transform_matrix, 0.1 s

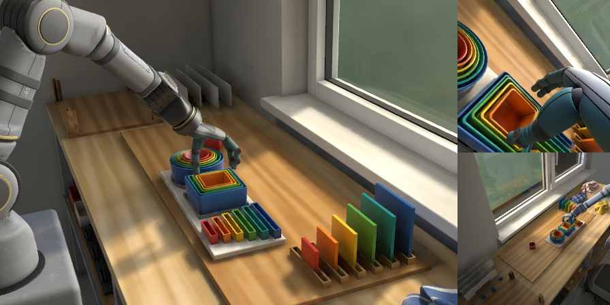R 510 191 114, 2 0 -100, 100 -5 2, 67, tips 13 1 105, 18 81 105, 4 80 105. Base. Camera 119 -923 651, 33 86 -39, 93 -37 -4
matrix: 0.047 0.999 0.019 0.510 0.999 -0.047 -0.002 0.191 -0.002 0.019 -1.000 0.114; gripper: 0.067; thumb: 0.013 0.001 0.105; index: 0.018 0.081 0.105; middle: 0.004 0.080 0.105
base: 0.000 0.000 0.000

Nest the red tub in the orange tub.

matrix: 0.047 0.999 0.018 0.510 0.999 -0.047 -0.003 0.191 -0.002 0.018 -1.000 0.124; gripper: 0.071; thumb: 0.013 -0.002 0.105; index: 0.018 0.082 0.105; middle: 0.004 0.082 0.105
